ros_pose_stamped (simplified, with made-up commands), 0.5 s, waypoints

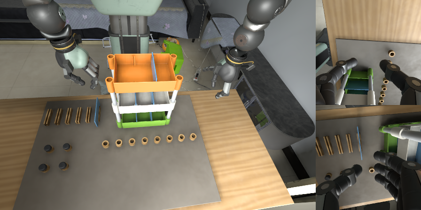R 357 -157 1011, 0 13 -99, 1 99 13, 20, tips 0 -20 144, 23 18 147, 0 18 147, -23 18 147. L 401 337 987, 0 0 -100, 100 -1 0, 38, tips 0 29 145, 23 -103 129, 0 -27 147, -23 -102 129. Base. Camera 778 10 1458, -55 14 -82, 12 99 9
right_pose: {position: {x: 0.3569, y: -0.1572, z: 1.0106}, orientation: {x: -0.003, y: -0.998, z: -0.064, w: 0.002}}
right_gripper: {position: 0.0201}
right_thumb: {thumb_x: 0.0000, thumb_y: -0.0200, thumb_z: 0.1445}
right_index: {index_x: 0.0230, index_y: 0.0181, index_z: 0.1467}
right_middle: {middle_x: 0.0000, middle_y: 0.0178, middle_z: 0.1468}
right_ring: {ring_x: -0.0230, ring_y: 0.0179, ring_z: 0.1468}
left_pose: {position: {x: 0.4009, y: 0.3367, z: 0.9868}, orientation: {x: -0.711, y: -0.703, z: 0.000, w: 0.000}}
left_gripper: {position: 0.0383}
left_thumb: {thumb_x: 0.0000, thumb_y: 0.0291, thumb_z: 0.1451}
left_index: {index_x: 0.0230, index_y: -0.1031, index_z: 0.1286}
left_middle: {middle_x: 0.0000, middle_y: -0.0269, middle_z: 0.1470}
left_ring: {ring_x: -0.0230, ring_y: -0.1023, ring_z: 0.1291}
base: {forward: 0.0000, left: 0.0000, turn_left: 0.000}

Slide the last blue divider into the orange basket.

right_pose: {position: {x: 0.3475, y: -0.1667, z: 0.8555}, orientation: {x: -0.003, y: -0.998, z: -0.057, w: 0.001}}
right_gripper: {position: 0.0197}
right_thumb: {thumb_x: 0.0000, thumb_y: -0.0197, thumb_z: 0.1444}
right_index: {index_x: 0.0230, index_y: 0.0183, index_z: 0.1467}
right_middle: {middle_x: 0.0000, middle_y: 0.0177, middle_z: 0.1468}
left_pose: {position: {x: 0.4007, y: 0.3368, z: 0.9867}, orientation: {x: -0.711, y: -0.703, z: 0.000, w: 0.000}}
left_gripper: {position: 0.0380}
left_thumb: {thumb_x: 0.0000, thumb_y: 0.0290, thumb_z: 0.1452}
left_index: {index_x: 0.0230, index_y: -0.1024, index_z: 0.1290}
left_middle: {middle_x: 0.0000, middle_y: -0.0270, middle_z: 0.1470}
left_ring: {ring_x: -0.0230, ring_y: -0.1021, ring_z: 0.1294}
